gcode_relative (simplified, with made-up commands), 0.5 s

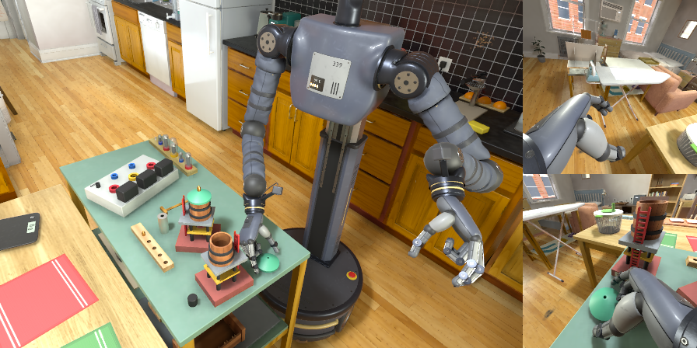R 472 69 764, 0 62 -79, 100 0 0, 58, tips 15 -3 124, 15 97 125, 6 43 74, -10 40 66, -21 39 60. L 499 461 1056, 71 -15 -68, -21 -98 0, 69, tips 15 -5 125, 23 -89 125, 6 -89 126, -10 -40 66, -21 -39 60. Base. Camera 1061 444 1547, -67 -47 -57, -60 80 6

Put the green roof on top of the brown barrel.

T1 G91 G1 X-0.1 Y2.3 Z-1.9 A0.0 B0.0 C0.0 S43.7
T1 M100 (thumb) 0.0 12.3 0.3
T1 M100 (index) 0.0 -11.6 0.1
T2 G91 G1 X0.0 Y0.0 Z0.0 A0.0 B0.0 C0.0 S69.5
